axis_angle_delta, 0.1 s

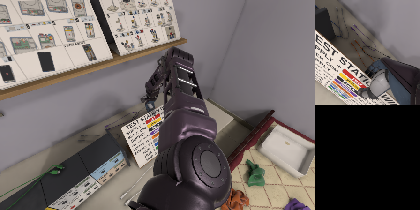R 336 -541 1052, -44 23 -87, 77 -41 -49, 38, tips 13 14 105, 17 65 105, 3 65 106, -11 65 102, -23 67 92. Base. Head -65 44. Camera 85 -79 1644, 30 -64 -70, -91 -42 0

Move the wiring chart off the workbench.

position: 0.0 0.0 0.0; gripper: 2.8; thumb: 0.0 0.4 0.0; index: 0.0 -0.4 0.0; middle: 0.0 -0.6 0.0; ring: 0.0 -0.5 0.0; little: 0.0 -0.3 0.0
base: 0.0 0.0 0.0
